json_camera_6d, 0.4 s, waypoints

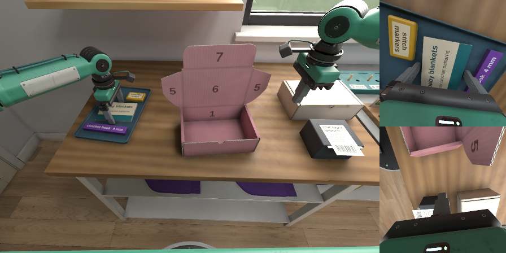R 320 -83 535, 0 65 76, -6 -76 65, 0. L -290 -65 712, 0 66 75, -5 75 -66, 110. Base. Head -1 49. Camera 510, 0 -66 -75
{"right": {"position": [0.320, -0.083, 0.535], "rotation": [-0.998, 0.046, -0.037, -0.059, -0.755, 0.653], "gripper": 0.000}, "left": {"position": [-0.290, -0.065, 0.712], "rotation": [0.998, 0.040, -0.037, -0.055, 0.750, -0.659], "gripper": 0.110}, "base": [0.000, 0.000, 0.000], "head": [-0.012, 0.849]}

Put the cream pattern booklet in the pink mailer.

{"right": {"position": [0.319, -0.083, 0.536], "rotation": [-0.999, 0.031, -0.034, -0.045, -0.756, 0.653], "gripper": 0.000}, "left": {"position": [-0.290, -0.065, 0.712], "rotation": [0.999, 0.033, -0.032, -0.046, 0.746, -0.664], "gripper": 0.097}, "base": [0.000, 0.000, -0.001], "head": [-0.011, 0.849]}
